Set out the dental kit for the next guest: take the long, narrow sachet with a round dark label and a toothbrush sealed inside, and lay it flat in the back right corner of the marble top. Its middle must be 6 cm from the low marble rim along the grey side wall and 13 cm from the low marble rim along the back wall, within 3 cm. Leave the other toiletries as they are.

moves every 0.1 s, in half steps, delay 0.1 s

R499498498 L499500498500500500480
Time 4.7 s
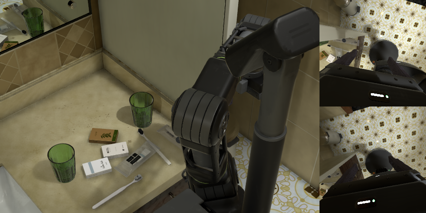C543 R615749475500600500566500425110e614676391 L555749499500600500565500424110e519677423

L494506502502492499500
L484516509504482499460
L472530519507470500500
L461542525508458501460
L456546528510450500460
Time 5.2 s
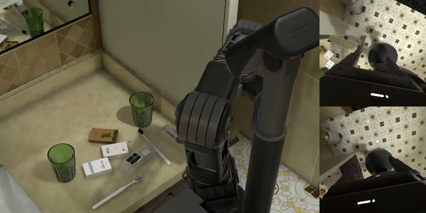C543 R615749475500600500566500425110e614676391 L550755503500600504578502437089e521677421

R502500499 L456548528512450499460
L455548527510450500461e540498500
L453548528510450500500e543496507
L455548529512450499500
L455548529513450500500
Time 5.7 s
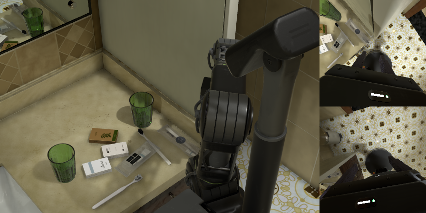C543 R616749475500600500566500425110e614676391 L538769511497599512598505481044e530676422

L453548528511450502500
L453548528510450500500
L455548529512450499500
L455548527513450500500
L453548528511450502500
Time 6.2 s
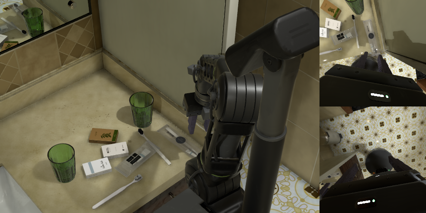C543 R616749475500600500566500425110e614676391 L525783520490598518595504530036e538674433

L453552531510450500500e522494576
L457558533510458500500e512496586
L464562532508468501500
L475552527507482500500
L484536519504492499500
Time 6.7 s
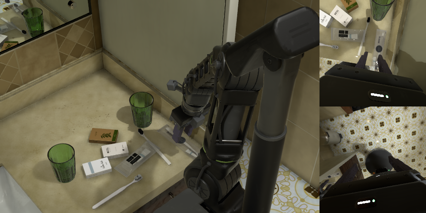C543 R616749475500600500566500425110e614676391 L513799528482596520577501564036e542672455

L494518512
L501506504
L502500499
hold
hold
hold
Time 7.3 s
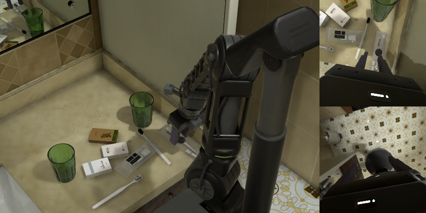C543 R616749475500600500566500425110e614676391 L512803531482596521575500566036e539673463

hold
L499498496
hold
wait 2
L501508502
L502520506
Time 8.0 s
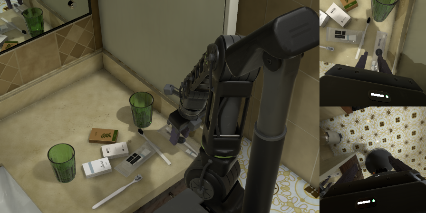C543 R616749475500600500566500425110e614676391 L512803530482596521575500566036e539673463

L503532508
L505536506
L502530503e488510534
L502522499e483506523
L496510495e484502509
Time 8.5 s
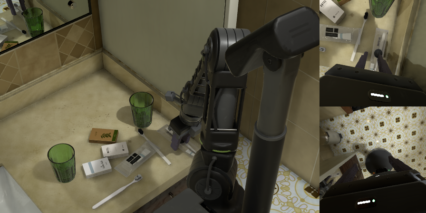C543 R616749475500600500566500425110e614676391 L513811533482596521575500566036e537675472

L493502490
L490500487
L490498487500500500523
L493490490
L496484495
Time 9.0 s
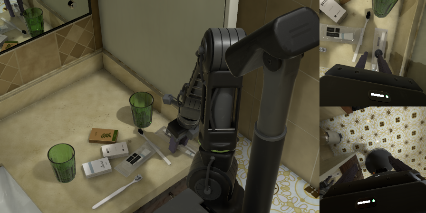C543 R616749475500600500566500425110e614676391 L511812531483596522575499566037e534675472

L505486504
L514490512
L515496514
L512504509
L505510504e494504515
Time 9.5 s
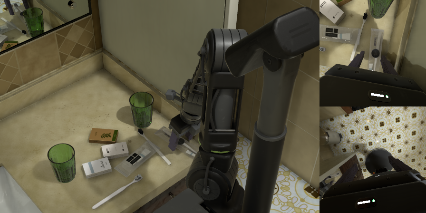C543 R616749475500600500566500425110e614676391 L513810533482596521575500566060e535675471

L502514499e480504517
L500514497500500500500e465504514
L500510497e457504510
L500504500e472502506
Le490500503
